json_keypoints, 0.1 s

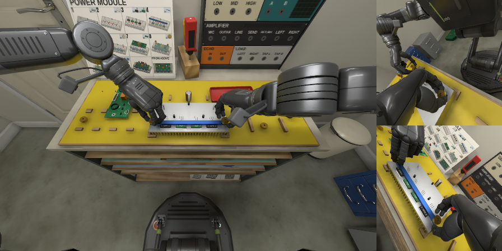R 415 -120 77, 0 0 -100, 90 43 0, 29, tips 15 25 124, 24 69 125, 6 69 125, -10 40 66, -21 39 59. L 416 119 76, 0 0 -100, 47 88 0, 14, tips 19 -32 124, 23 -61 126, 5 -61 124, -10 -42 56, -22 -41 51. Base. Head 0 45. Camera 181 0 410, 54 0 -84, 0 -100 0
{"right": {"points": [414.8, -120.3, 197.2, 393.0, -131.1, 77.2, 437.1, -109.8, 77.3], "thumb": [14.6, 24.9, 124.1], "index": [23.7, 68.7, 125.3], "middle": [6.1, 69.0, 124.9], "ring": [-9.9, 40.5, 66.2], "little": [-21.1, 39.2, 59.4]}, "left": {"points": [415.8, 119.2, 195.8, 424.3, 133.8, 75.7, 408.1, 103.6, 75.8], "thumb": [18.8, -31.6, 124.3], "index": [23.2, -60.7, 125.8], "middle": [5.4, -61.1, 124.3], "ring": [-9.7, -41.7, 56.5], "little": [-21.8, -41.3, 51.3]}, "base": [0.0, 0.0, 0.000], "head": [0.000, 0.785]}

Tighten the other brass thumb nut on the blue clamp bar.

{"right": {"points": [414.3, -120.0, 197.1, 392.5, -130.9, 77.1, 436.6, -109.6, 77.1], "thumb": [14.4, 24.6, 124.1], "index": [23.7, 68.5, 125.2], "middle": [6.2, 69.3, 125.4], "ring": [-10.0, 40.6, 65.3], "little": [-20.8, 39.2, 59.5]}, "left": {"points": [415.8, 119.1, 195.5, 421.9, 126.8, 75.5, 410.0, 110.3, 75.6], "thumb": [16.6, -58.2, 114.2], "index": [21.0, -46.0, 120.4], "middle": [5.4, -50.4, 119.5], "ring": [-10.7, -42.2, 55.7], "little": [-21.7, -41.8, 50.7]}, "base": [0.0, -0.1, 0.000]}
